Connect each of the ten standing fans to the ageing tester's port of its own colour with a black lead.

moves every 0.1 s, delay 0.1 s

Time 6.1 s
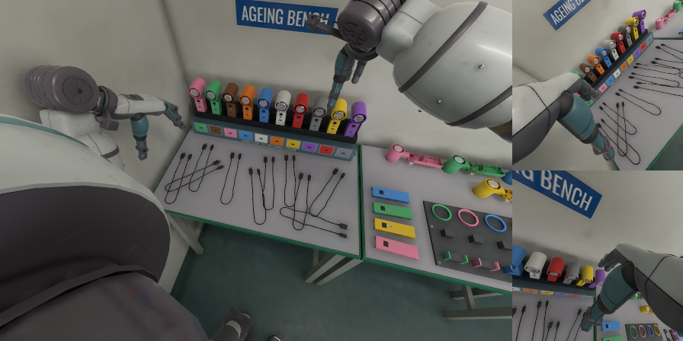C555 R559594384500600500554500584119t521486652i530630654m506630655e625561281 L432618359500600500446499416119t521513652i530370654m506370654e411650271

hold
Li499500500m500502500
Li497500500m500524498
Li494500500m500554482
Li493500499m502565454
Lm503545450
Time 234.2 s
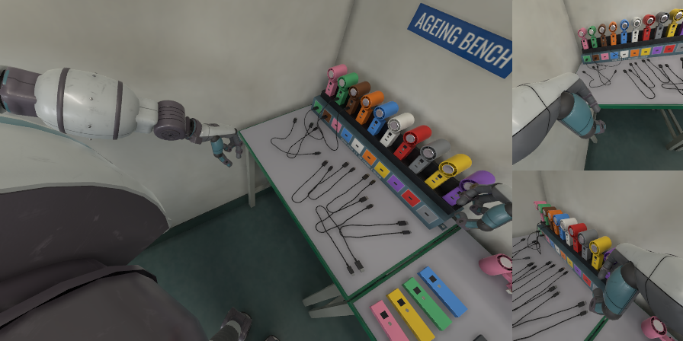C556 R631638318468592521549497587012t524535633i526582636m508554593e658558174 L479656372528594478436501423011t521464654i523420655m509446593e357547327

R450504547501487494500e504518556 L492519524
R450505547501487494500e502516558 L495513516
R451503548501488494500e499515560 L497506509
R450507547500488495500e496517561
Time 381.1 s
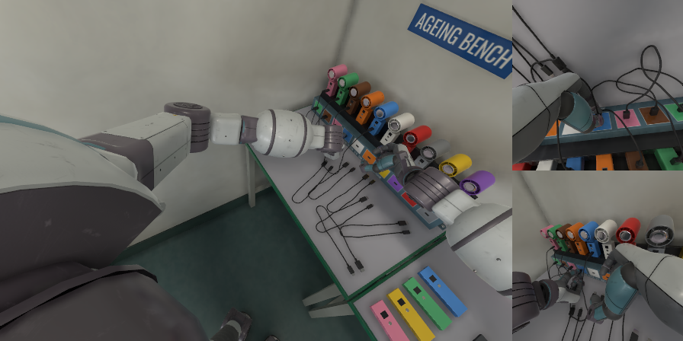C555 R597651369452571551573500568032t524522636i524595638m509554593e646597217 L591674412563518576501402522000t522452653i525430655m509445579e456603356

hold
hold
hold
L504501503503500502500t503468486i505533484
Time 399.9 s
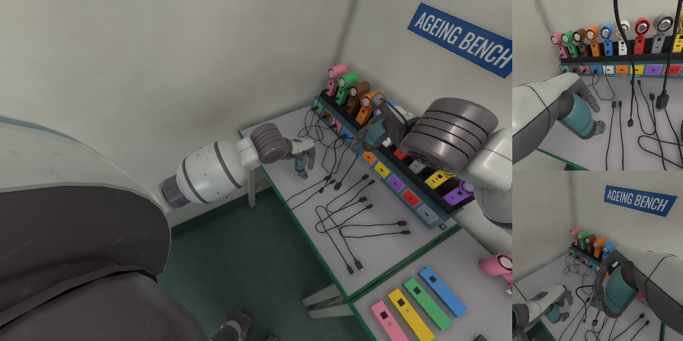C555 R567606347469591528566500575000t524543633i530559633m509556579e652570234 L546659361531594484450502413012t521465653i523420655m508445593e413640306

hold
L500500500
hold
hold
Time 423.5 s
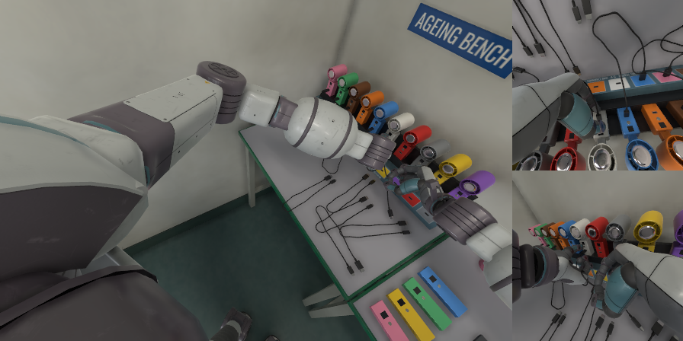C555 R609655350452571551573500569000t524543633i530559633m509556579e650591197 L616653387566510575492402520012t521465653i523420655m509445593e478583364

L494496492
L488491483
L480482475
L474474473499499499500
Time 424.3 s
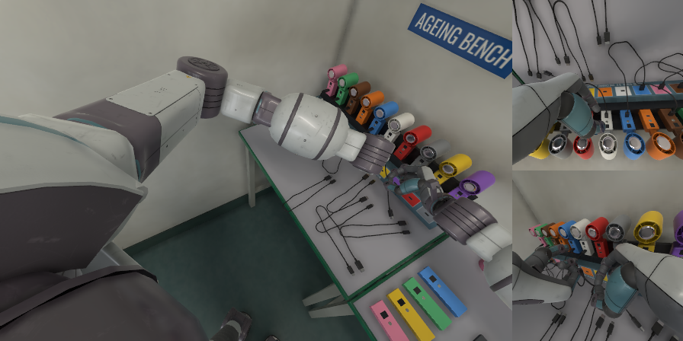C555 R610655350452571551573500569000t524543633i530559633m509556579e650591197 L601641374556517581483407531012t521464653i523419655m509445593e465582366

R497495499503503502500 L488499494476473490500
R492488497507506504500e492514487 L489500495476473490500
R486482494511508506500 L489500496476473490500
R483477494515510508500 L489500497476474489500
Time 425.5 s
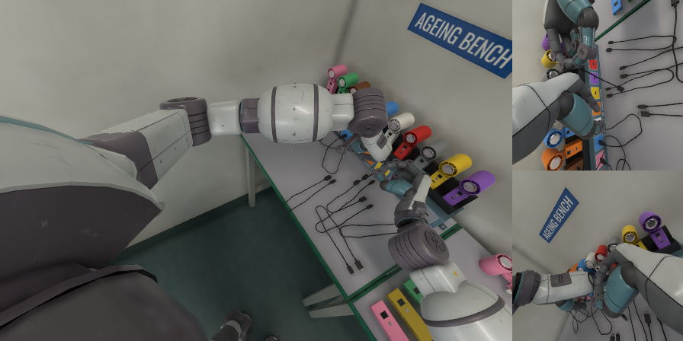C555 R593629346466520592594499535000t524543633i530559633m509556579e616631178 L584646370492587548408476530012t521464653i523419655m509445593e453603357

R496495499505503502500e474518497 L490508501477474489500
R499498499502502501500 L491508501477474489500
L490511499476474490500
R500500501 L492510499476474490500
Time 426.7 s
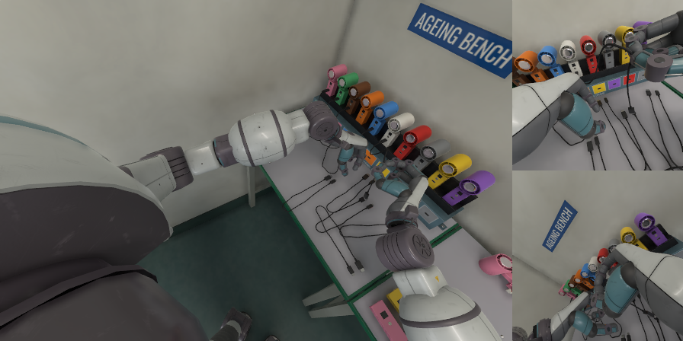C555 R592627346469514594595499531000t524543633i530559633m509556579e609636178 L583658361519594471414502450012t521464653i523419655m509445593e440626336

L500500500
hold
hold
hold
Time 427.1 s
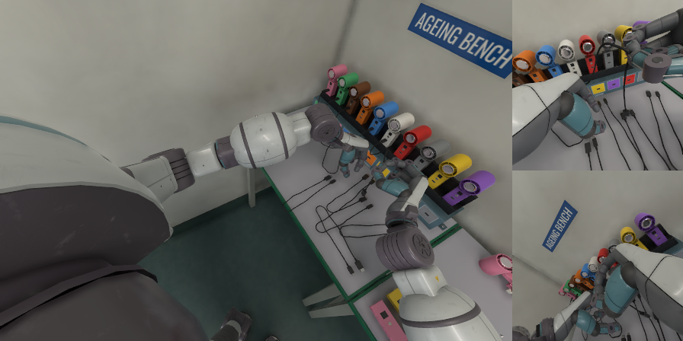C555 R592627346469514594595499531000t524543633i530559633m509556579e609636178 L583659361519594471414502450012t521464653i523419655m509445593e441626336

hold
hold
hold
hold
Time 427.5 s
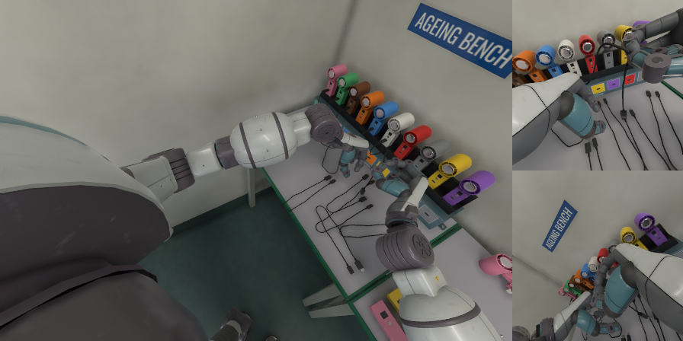C555 R592628346469514594595499531000t524543633i530559633m509556579e609636178 L583659361519594471414502450012t521464653i523419655m509445593e441626336

hold
hold
hold
hold
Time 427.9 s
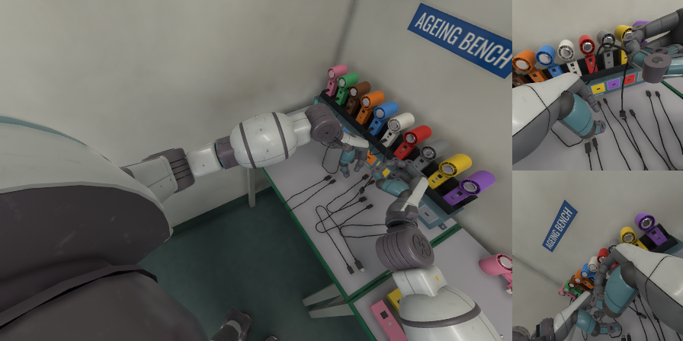C555 R592627346469514594595499531000t524543633i530559633m509556579e609636178 L583659361519594471414502450012t521464653i523419655m509445593e441626336

hold
hold
L506499496499506500500
L512498491498511499500
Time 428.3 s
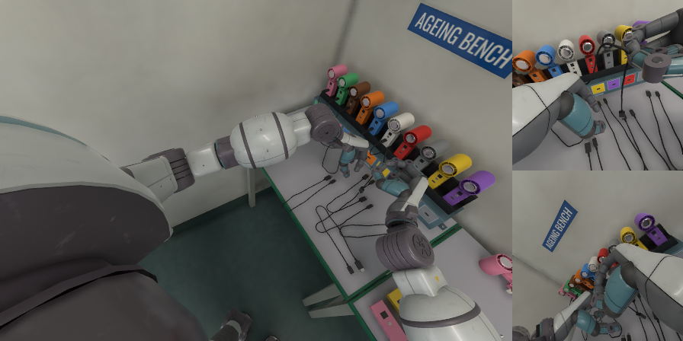C555 R592627346469514594595499531000t524543633i530559633m509556579e609636178 L583659360519594471413502450012t521464653i523419655m509445593e441626337

L518500484498515499500
L520506477498516500500
L516512474498511500500
L509516477
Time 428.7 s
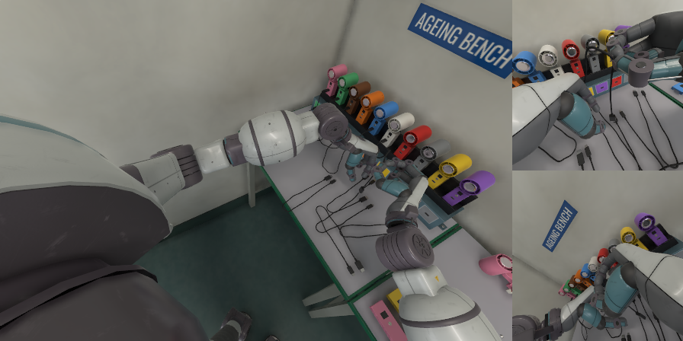C556 R592628346469514594595499531000t524543633i530559633m509556579e609636177 L590660353513593465405501469012t521464653i523419655m509445593e449625338

L503518482
L500513489
L497506495
L494503497
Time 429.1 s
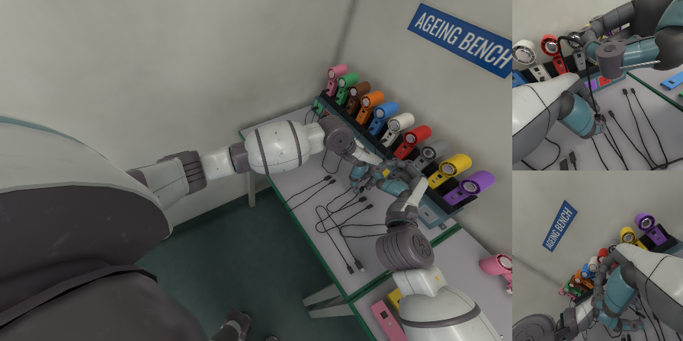C555 R592627346469514594595499531000t524543633i530559633m509556579e609636178 L592666347512593464405501470012t521464653i523419655m509445593e449628335

L492501499
L492500499
hold
hold
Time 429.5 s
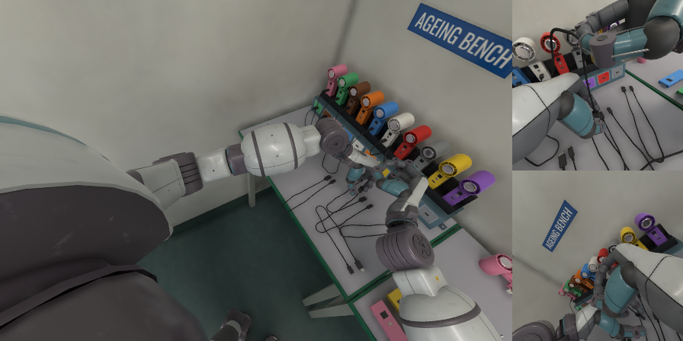C555 R592627346469514594595499531000t524543633i530559633m509556579e609636177 L589666346512593464405501470012t521464653i523419655m509445593e446628335

hold
hold
hold
hold
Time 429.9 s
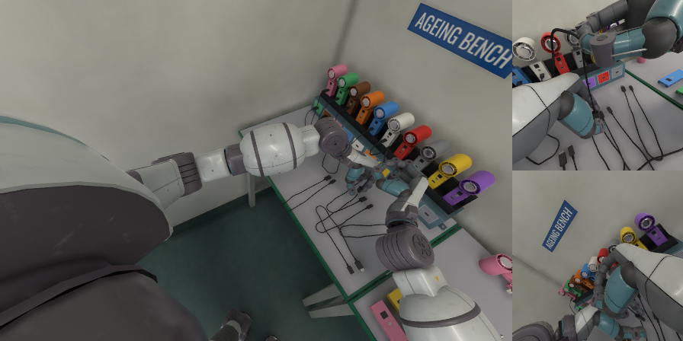C555 R592628346469514594595499531000t524543633i530559633m509556579e609636178 L589666346512592464405501470012t521464653i523419655m509445593e446628335

L501499502501501501500t500496500i500502500
L503498503t500494500i500504500
L505498504501501502500
L504499503501502502500t500495500i501504500
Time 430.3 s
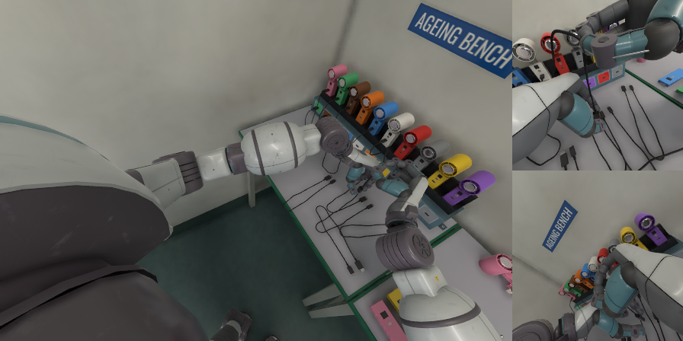C555 R592627346469514594595499531000t524543633i530559633m509556579e609636178 L589666347511593465404500471006t521460653i523422655m509445593e448627336

L504498503501502502500t500495500i501504500
L503498503501501502500t500495500i501504500
L502499502501501501500t500495500i500504500
L501500501t500495500i500504500
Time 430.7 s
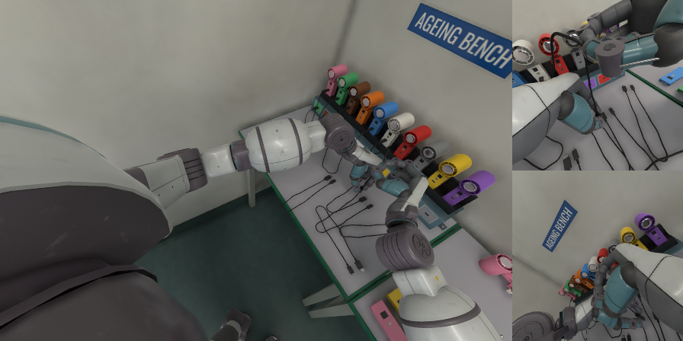C555 R592627346469514594595499531000t524543633i530559633m509556579e609636178 L591665348508594466404498473000t522454654i524427655m509445593e451626338

Lt500499500i500501500
Lt500494498i501506498m500501499
Lt501487495i502512495m500501496
Lt502484493i503515494
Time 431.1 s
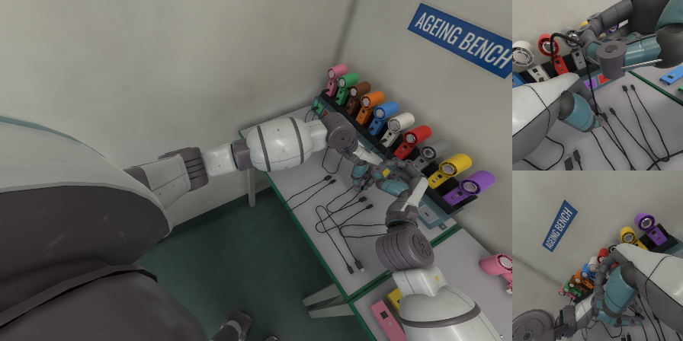C555 R592628346469514594595499531000t524543633i530559633m509556579e609636178 L591665348508594466404498474000t522453654i524428655m509446592e451626338

Lt501485494m500500496
Lt501485495i502515495m500500496
Rt501509496 Lm500500496
R500501501500506499500t501504498i499499498m500499502 Lt502485495m500500496
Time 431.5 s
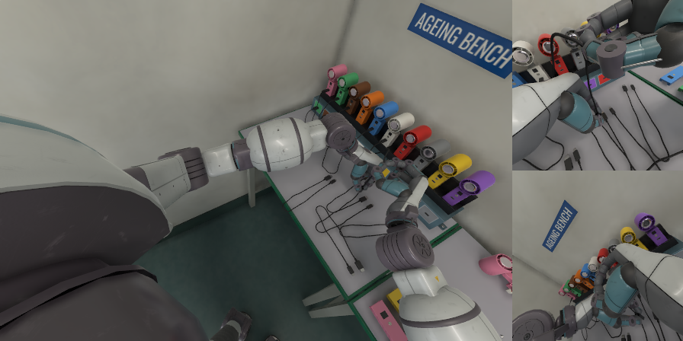C555 R592627346469514594595499531000t524543633i530559633m509556579e609636178 L591665348508594466404498473000t521452653i524429654m509446586e451626338

R500502503501513498500t500491502i497516503m500498508
R499503504501518498500t500481503i495532505m500499509e455530516 Lm500500496
R499503505501519498500t499480504i495531505m500500508e452529520
R500503506501519497500t500487502m500500507e452526523 Lm500499497
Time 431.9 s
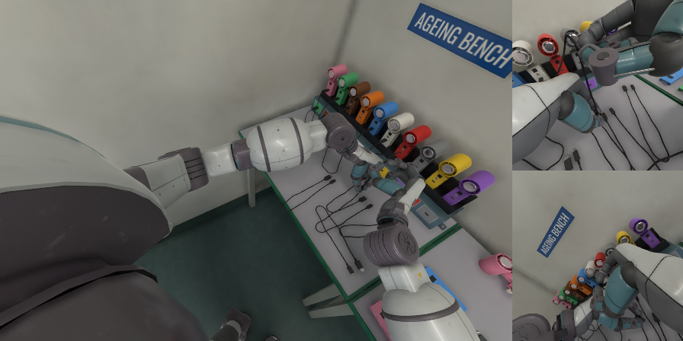C555 R593628347487514598599497514018t524530635i526583638m509554587e594646183 L591665348508594466404498474000t521452653i524429654m509446582e451626338

R500503506501520497500e451523525
R500504506501520497500t500498500e452520528
R500503506501520498500e454517530
R500504506501520498500e457514531
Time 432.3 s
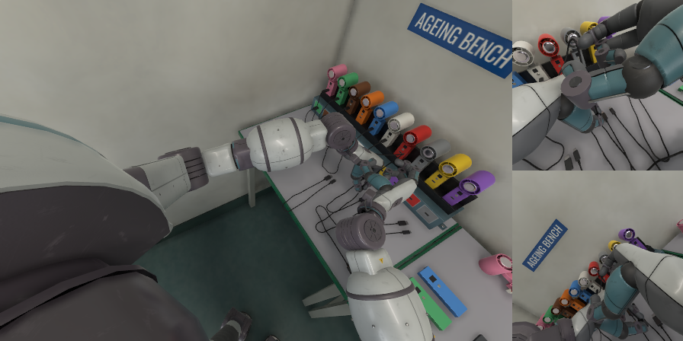C555 R594630350513513598599493488032t524522637i524594638m509554593e576654193 L591665348508594466404498473000t521452653i524429654m509445580e451626338

R500502506502519497500
R497501499501513498500
R494500487
R493497473500502500500
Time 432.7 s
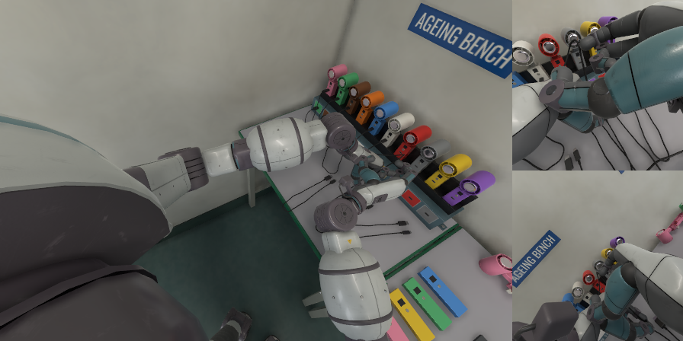C556 R595630349534511593594491467032t524522637i524594638m509554593e565657199 L591665348508594466404498474000t521452653i524429654m509445580e451626337

R494496463e500499467
R500500465496495499500 L499497499504504501500
R507505475491488497500 L497494500508509503500
R513508490486482496500 L496490501514515505500
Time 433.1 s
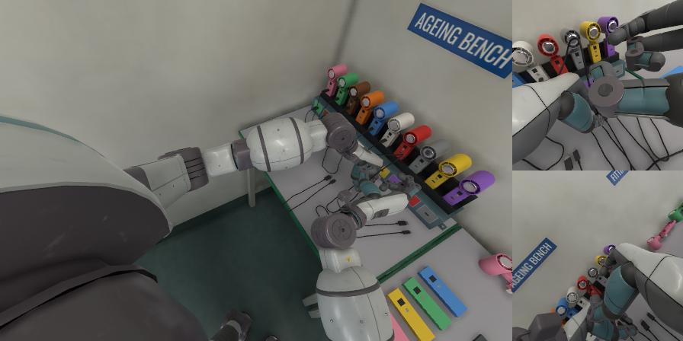C555 R593630337530515594595489471032t524522637i524594638m509554593e571654184 L591664348506595469403498477000t521452653i524429654m509445580e452624339

R513511502483479496500e561477476 L495489500517519506500
R509507505487485497500e548481488 L496491500513515504500
R504503503494493499500 L498496500506507502500
L499499500501502501500
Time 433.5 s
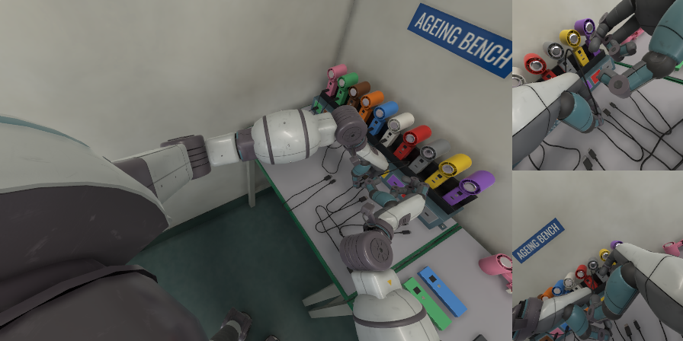C555 R596634336510531594598481496032t524522637i524594638m509554593e587648178 L588661349495599487400495497000t521452653i524429654m509445580e453619344

hold
hold
hold
R501501500
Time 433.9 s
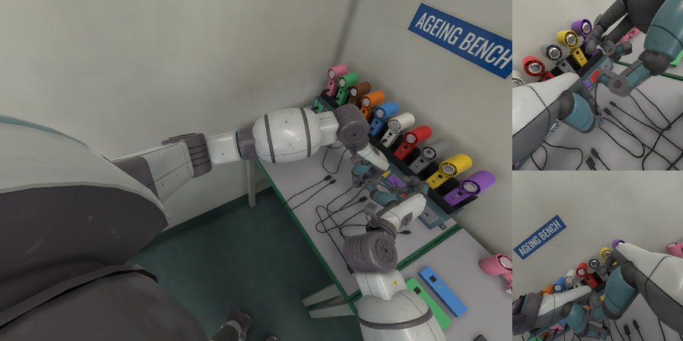C555 R596634337510531594598481496032t524522637i524594638m509554593e588648178 L588661349494599488400494498000t521452653i524429654m509445580e454619344

R501501500 L501500499
hold
L500500500
hold
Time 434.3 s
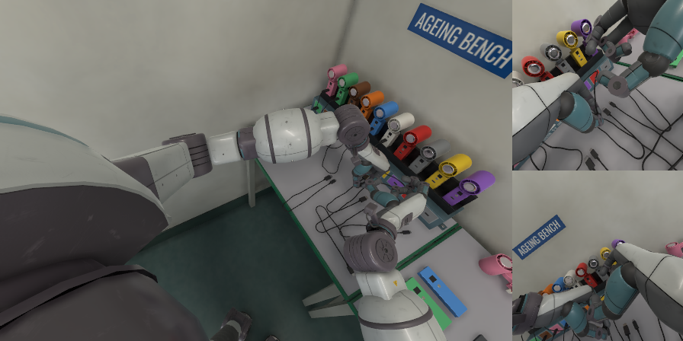C555 R597634337510531594598481496032t524522637i524594638m509554593e588648177 L589661349494599488400494498000t521452653i524429654m509445580e454619344

hold
hold
hold
R505504505493491498500 L496494499510511503500
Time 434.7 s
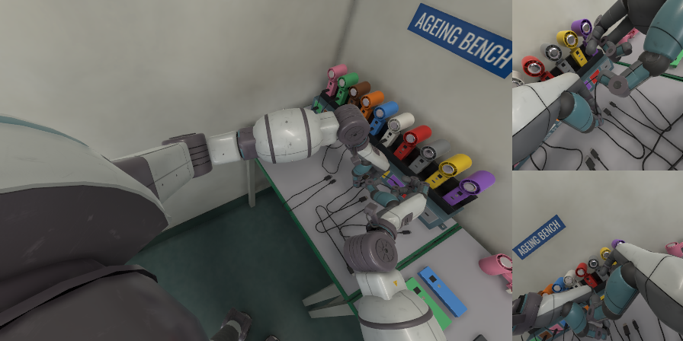C555 R597634337510531594598481496032t524522637i524594638m509554593e588648177 L589661349494599488400494498000t521452653i524429654m509445580e454619344

R509509511485482496500 L493488498520522506500
R514510515482477495500e574458502 L492483499525529508500
R512513515481476496500e575452508 L492486498525529509500
R512512516480476496500e572448513 L490486499525529509500e509472520
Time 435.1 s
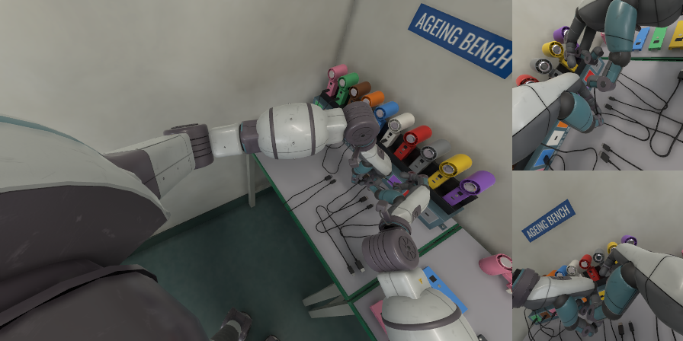C555 R599639341491548587595478522032t524522637i524594638m509554593e612634179 L585656350487598517404483524000t521452653i524429654m509445580e457610352

R510511516480476496500t500502497i500499497e566445519 L489486499525529509500
R515512519481477495500t498508497i501496497e557447526 L487485496525531508500
R520515523481478494500i501495498e544457531 L486486491525533507500
R525516525481480494500i501496499e531468536 L484487487525536506500
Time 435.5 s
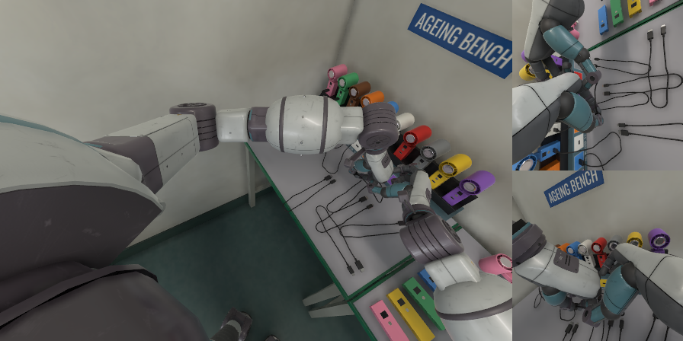C555 R597644345467569564580484558040t534512637i524591636m509554593e633615186 L582651355484583553421457544000t522450652i524427655m509445580e463599358

R500500500500500500500i500496500e500500500 L500500500500500500500
R499496496506507501500t484521495i500497500e492508491 L502503497492494496500
R497499496504505502500t490512498i500499500e494507495
Rt498503499i500498499m500500498e501499504
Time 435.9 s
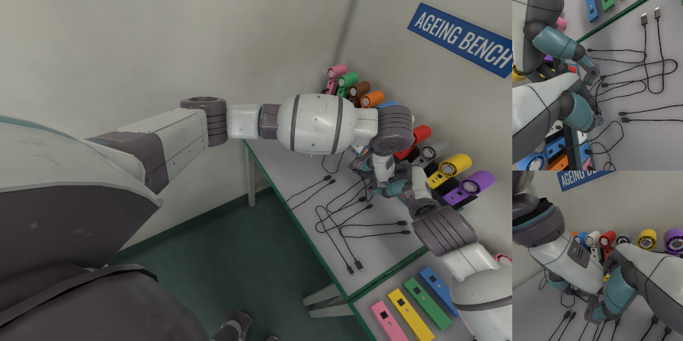C555 R596645345464572559575485564028t525522636i525587635m509554593e633615186 L582651356478579556423450540000t522450652i524427655m509445580e465599358

Rt500503499m500500496
Rt502504498i500498499
Rt503507498i501495499m500500496
Rt503501498i500501501m500500503
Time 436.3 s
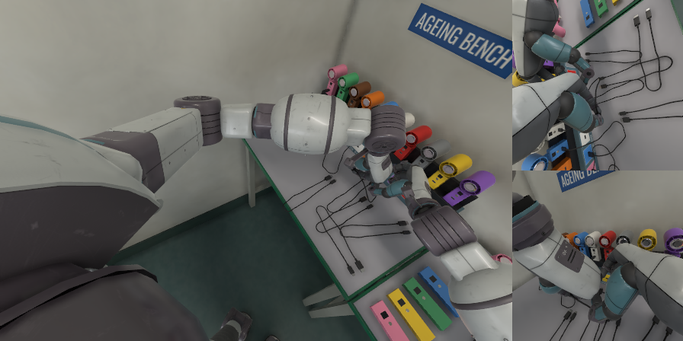C556 R597645345464572559576485564026t521523636i525585634m509554589e634615186 L582650357483580558424452544000t521451652i524428655m509445580e463599358

Rt503503498
R502497497t502504499m500500504
R505496493t503505499
R509494488t503505499i500501500
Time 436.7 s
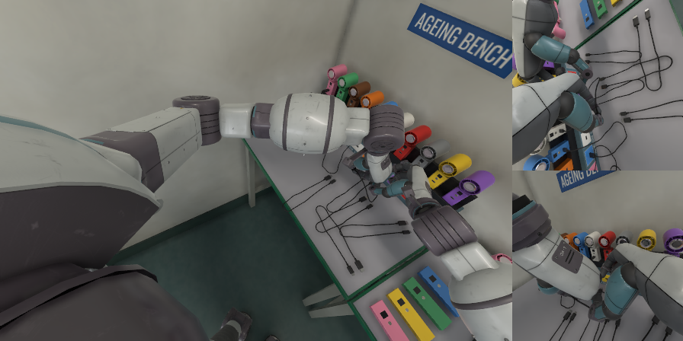C555 R598645344464572559576485564022t522527634i525586635m509554593e635614185 L582650356484580558425452545000t521451652i524428655m509445580e463599358

R511494484t502504499 L500500499
R514493480t500501500 L498498500504504501500
R515493479 L495496503508509502500
R518497484499499502500e512478483 L491495505513516504500
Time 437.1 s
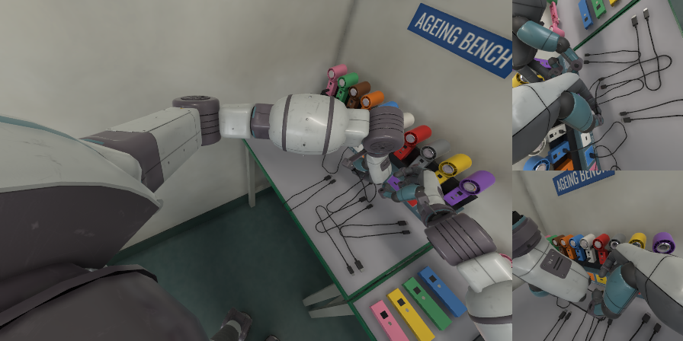C555 R602642338464572560576485564019t525531633i525587635m509554593e637608177 L581650357486578562427450546000t521451652i524428655m509445580e462598359

R520502493498499504500e513479492 L488494507516521505500
R517508507496498506500t500499500 L486494509519525506500
R511513518495497507500 L485493512521527507500
R504513526496497507500 L483494513522529508500
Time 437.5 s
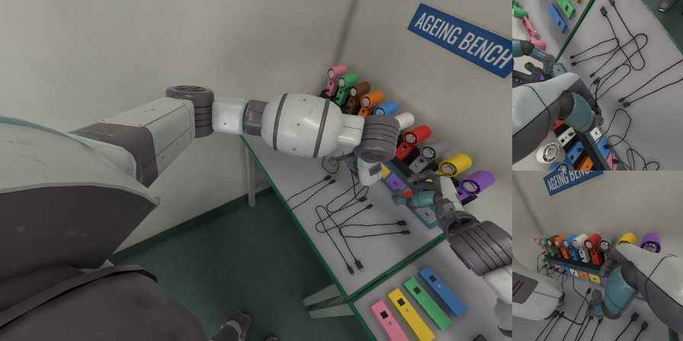C555 R609644337459572556575492566020t524530634i525587635m509554593e642602179 L577646360503560580447433552000t521451652i524428655m509445580e457591363

R498513527497498505500 L484494514522529507500
R494512526498499503500 L485496515522529507500
R492511524498499502500 L486496516523529507500
R493510521 L488500519523530507500e471477507
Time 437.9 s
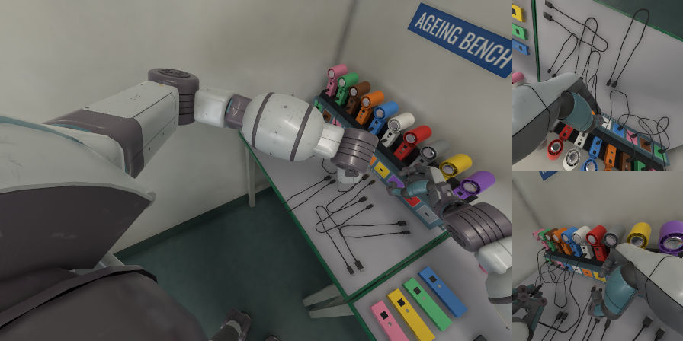C555 R608649347452571552573500568020t524530634i525587635m509554593e641606190 L572643367533535588475414544000t521451652i524428655m509445580e446583366

R493508517 L492504522522529507500
R494506512 L503517526518524506500
R496503508 L516530527513517505500
R499502504 L527539528507510503500
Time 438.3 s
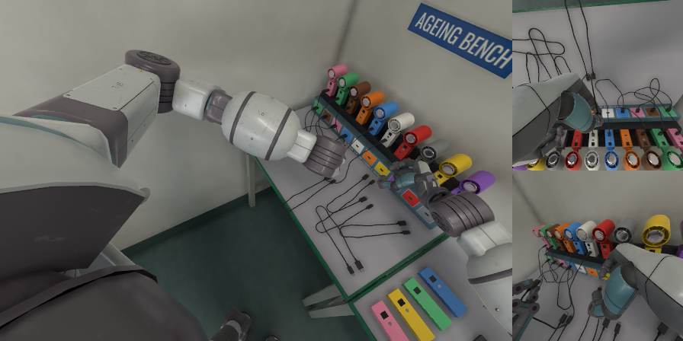C555 R605652353452571551573501568020t524530634i525587635m509554593e639609195 L573647375562515577496403522000t521451652i524428655m509445580e440579367

R501501502 L533543527503504501500
L535543526
R500500500 L533542526
L531533524
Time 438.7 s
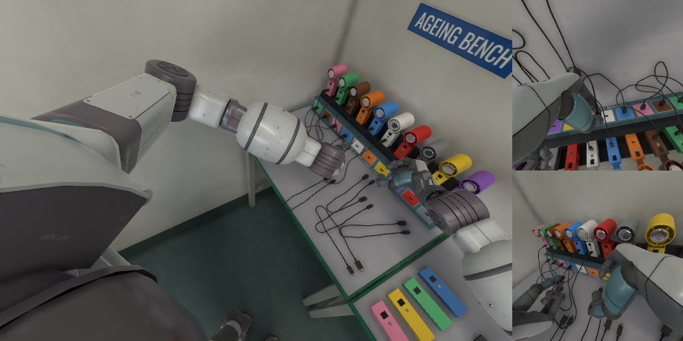C555 R605652354452571551573501568020t524530634i525587635m509554593e638609196 L585663386567512573499402517000t521451652i524428655m509445580e452586365

L528525520
L523515514
R500500500500500501500 L518508509
Re502497500 L510503504
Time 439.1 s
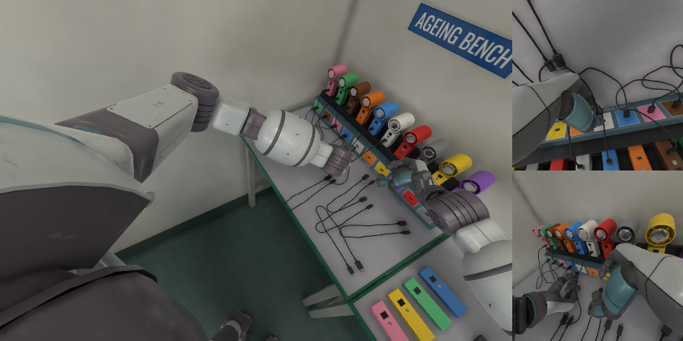C555 R605652354452571551573501568020t524530634i525587635m509554593e638609196 L596673394567512573499402517000t521451652i524428655m509445580e463590363

hold
L500500501
hold
hold
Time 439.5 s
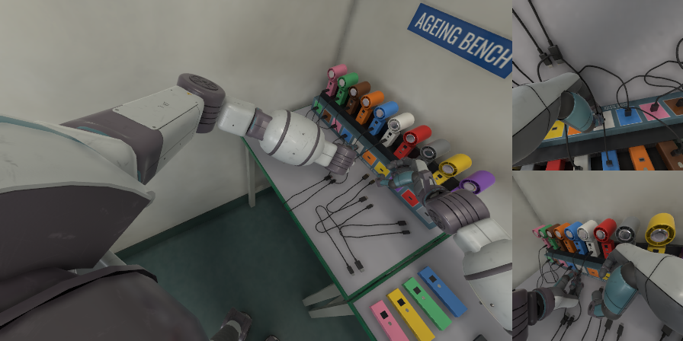C555 R605652354451571551573501568020t524530634i525587635m509554593e639609196 L598673395567513574499402518000t521451652i524428655m509445580e464590363

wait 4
R499500500 L499500500
hold
L499500500
hold
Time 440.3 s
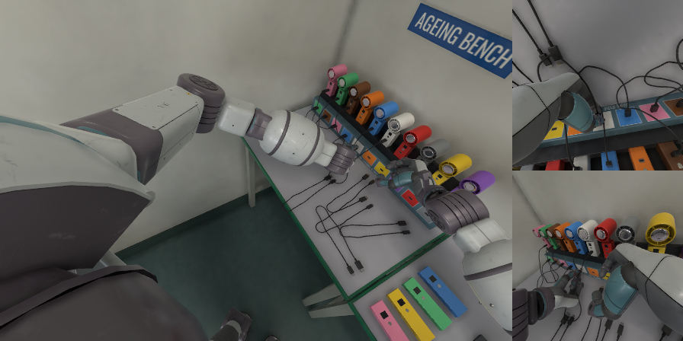C555 R605652354451571551573501568020t524530634i525587635m509554593e639609196 L597673395566513574499402518000t521451652i524428655m509445580e464590363

hold
R499499500
R496499500
R493499500 L499499501
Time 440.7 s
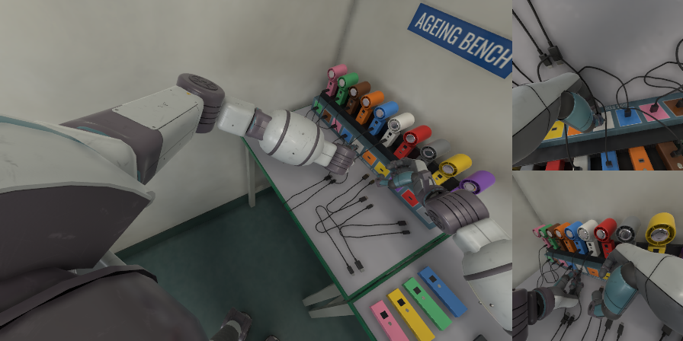C555 R604652354451571551573501568020t524530634i525587635m509554593e639609196 L597673395566513574499402518000t521451652i524428655m509445580e464590363

R489499501 L497499501500499501500
R486497502 L497500502500498501500
R483497502 L498500501499498502500e504495502
R483497501 L499500501499498502500e505495502
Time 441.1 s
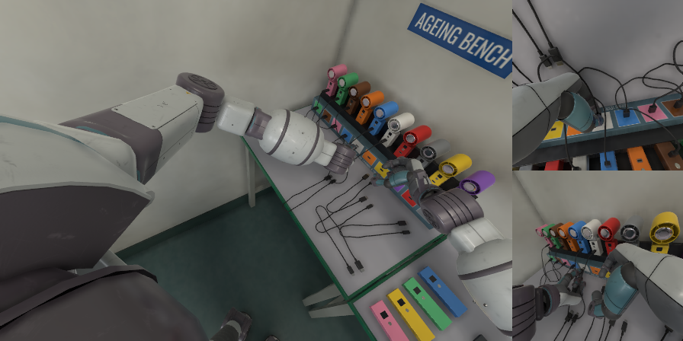C555 R600651355451571551573501568020t524530634i525587635m509554593e637612197 L596673395565513575499402518000t521451652i524428655m509445580e464589363

R484498501 L499499501499498501500e504496501
R487499501 L499502500500498501500
R490499501 L499500500500499501500
R494498501 L500500500
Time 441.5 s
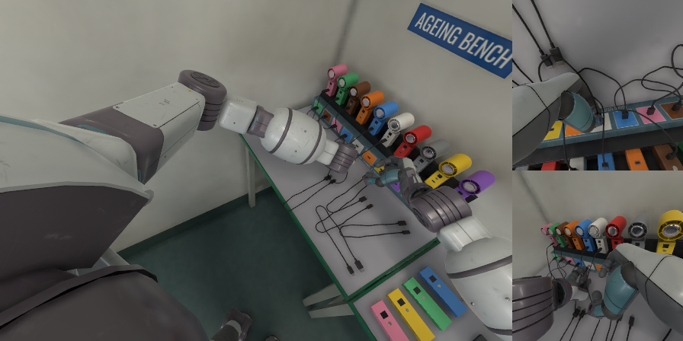C555 R594650355451571551573501568020t524530634i525587635m509554593e635614199 L596673396563515576501402519000t521451652i524428655m509445580e465588364

hold
R499500500
hold
hold
hold
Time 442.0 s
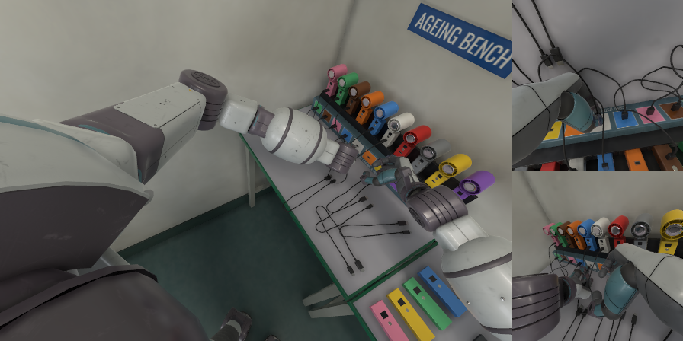C555 R592650355451571551573501568020t524530634i525587635m509554593e635614199 L596673396563516576501402519000t521451652i524428655m509445580e465588364

L500500500499500501500
L500499500498500502500
L501499500497501503500
L502499501497501503500
L502499501498500503500
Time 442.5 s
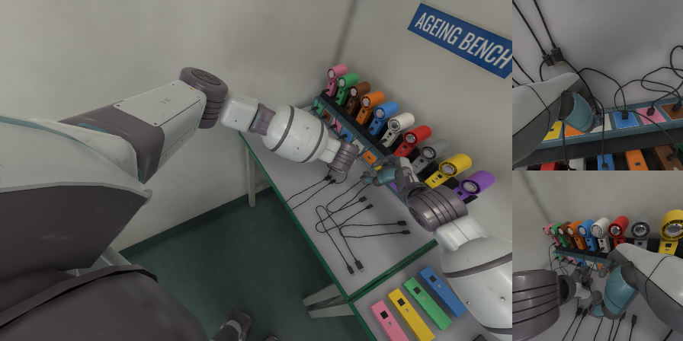C555 R592650355451571551573501568020t524530634i525587635m509554593e635614199 L596673396563520575504403522000t521451652i524428655m509445580e467586365

L502500501498500502500
L502500501
L502500502
L502500501
